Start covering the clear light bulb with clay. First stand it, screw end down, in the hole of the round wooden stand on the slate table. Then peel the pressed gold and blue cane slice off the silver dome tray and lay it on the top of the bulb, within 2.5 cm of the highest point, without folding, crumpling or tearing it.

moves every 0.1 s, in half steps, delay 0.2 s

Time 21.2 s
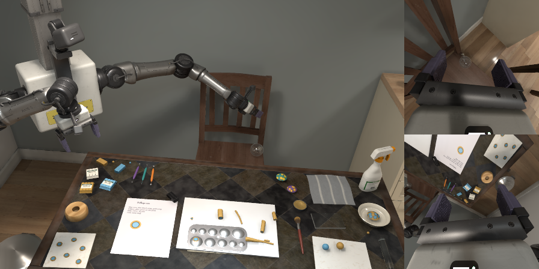C537 R405692491516599498422511439094e325681505 L579787688568562540551500414094e478727698

R500538500e500538500 L500536500e500538500
R500534500e500536502 L500534500e500536502
R500538500e500538500 L500540502e500538500
R500540500e500540500 L500540500e500540500
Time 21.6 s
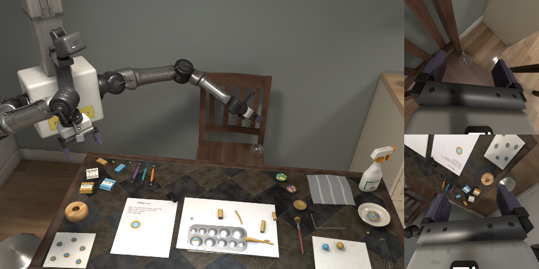C537 R405700491516599498422511439094e325690504 L579795688568562540551500414094e478735698

R500540500e500540500 L500540500e500540500
R500538500e500540500 L500538500e500540500
R500536500e500536502 L500534500e500536500
R500540500e500540500 L500540500e500540500
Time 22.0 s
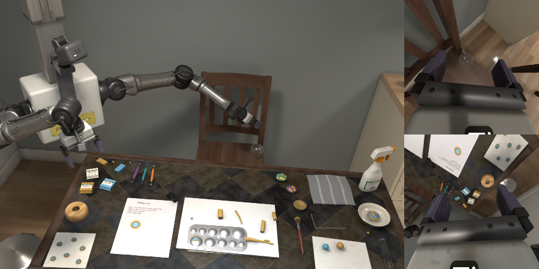C537 R405709491516599498422511439094e325698505 L579804688568562540551500414094e478743698

R500540500e500542500 L500540500e500542500
R500540500e500540500 L500542500e500540500
R500538500e500538500 L500538500e500538500
R500538500e500538500 L500536500e500538500
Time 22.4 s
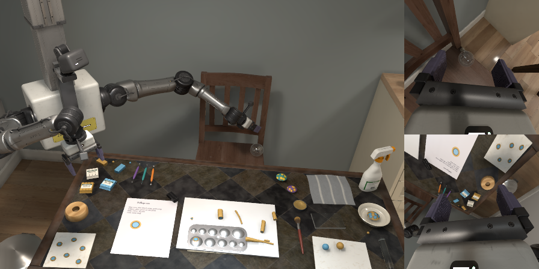C537 R405717491516599498422511439094e325707505 L579812688568562540551500414094e478752699

R500538500e500538500 L500538500e500538500
R500540500e500540500 L500542500e500540498
R500540500e500540500 L500540500e500540500
R500540500e500540500 L500540500e500540500
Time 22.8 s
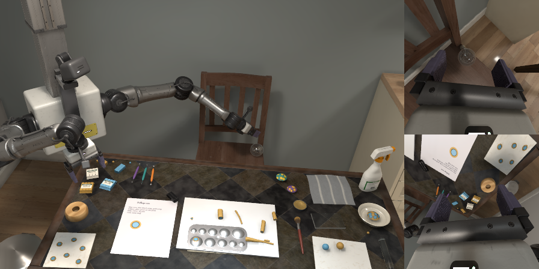C537 R405726491516599498422511439094e325715505 L579821688568562540551500414094e478760699

R500536500e500538502 L500536500e500538500
R500540500e500540500 L500540500e500540500
R500540500e500540500 L500540500e500540500
R500538500e500540500 L500540500e500540500
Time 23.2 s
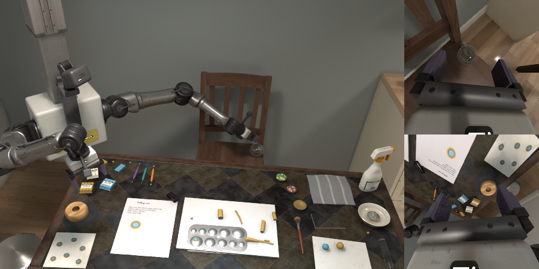C537 R405734491516599498422511439094e325723505 L579829688568562540551500414094e478769699

R500538500e500538500 L500538500e500538500
R500540500e500538500 L500538500e500538500
R500538500e500538500 L500538500e500538500
R500538500e500540500 L500538500e500538500
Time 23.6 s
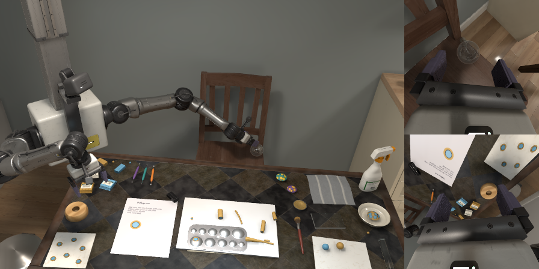C537 R405743491516599498422511439094e325732505 L579838688568562540551500414094e478777699

R500538500e500540500 L500538500e500538500
R500536500e500536502 L500534500e500536500
R500528500e502532504 L500528500e500532502
R500520500e502526504 L500522500e500526502
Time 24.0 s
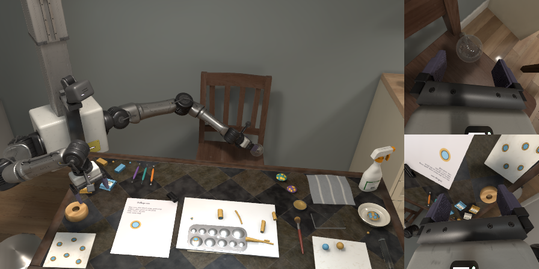C537 R405751491516599498422511439094e325740505 L579846688568562540551500414094e478786699

R500514500e502516502 L500514500
L500506500
hold
hold
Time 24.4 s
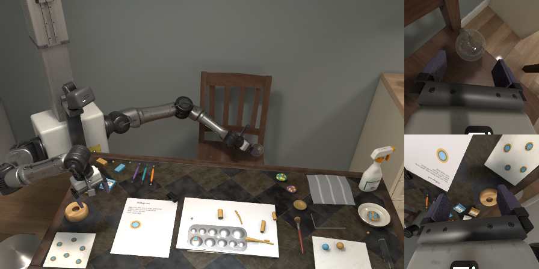C537 R405756491516599498422511439094e326746505 L578851688568561540551500414094e478791699

hold
hold
L508510505500498500500
L515518509502496498500
L527530516502492496500
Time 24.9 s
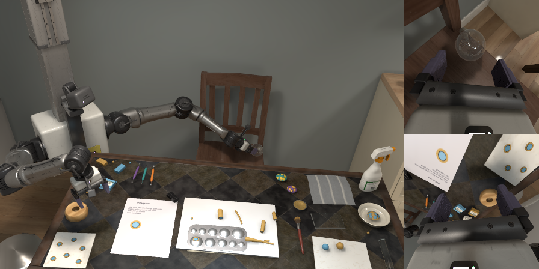C537 R405756491516599498422511439094e326746505 L579851688568562540551500414094e478791699

L534538521502490496500
L532538521502492496500
L529530518
L526526520
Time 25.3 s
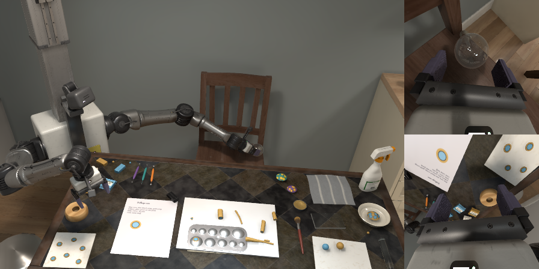C537 R405756491516599498422511439094e326746505 L584857691567560544555500417094e479802693

L526524520
L523520516
L517516509
L510510505
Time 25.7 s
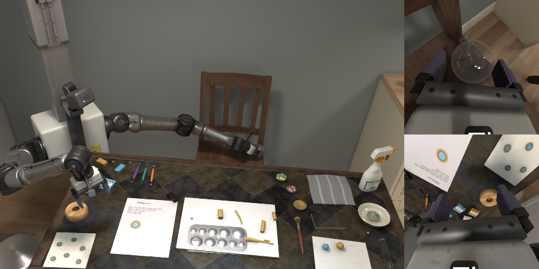C537 R405756491516599498422511439094e326746505 L590863696567559546557500418094e481812683

hold
hold
L500498502500500500493
hold
